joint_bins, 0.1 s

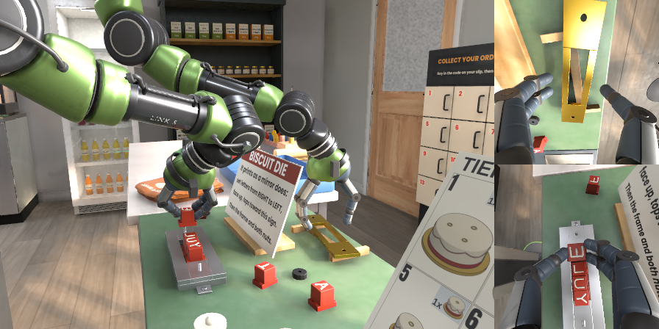R joints -32 3 72 44 -104 8, 308 98 88, -11 59 -80, 98 17 0, 21, tips 0 -19 145, 12 19 146, -12 18 147. L joints -16 18 54 -20 -34 -149, 596 96 49, 0 0 -100, 100 3 0, 71, tips 0 45 145, 12 -43 146, -12 -44 146. Torso joints 803. Base. Camera 344 -605 328, 12 97 -21, 99 -12 -2

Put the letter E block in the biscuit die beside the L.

128 128 128 128 128 128 12 128 128 128 128 128 128 128 128 128 128 129 126 127 129 129 145 128 128 128 128 128 128 128 128 128 128 128 128 128
